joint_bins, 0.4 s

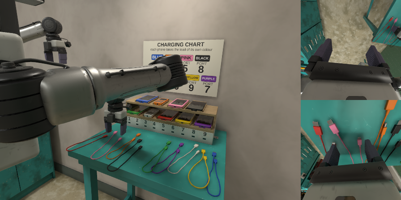R joints 97 16 -113 103 92 -68 72, 460 -9 44, 0 0 -100, 24 -97 0, 70. L joints 127 68 -97 112 114 -110 57, 400 366 358, 0 1 -100, 16 -99 -1, 94. Torso joints 250. Base. Camera -54 -552 383, 80 54 -24, 56 -82 3

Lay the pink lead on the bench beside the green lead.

121 127 125 125 121 132 129 190 128 128 128 128 128 128 128 255 128 128 128 128
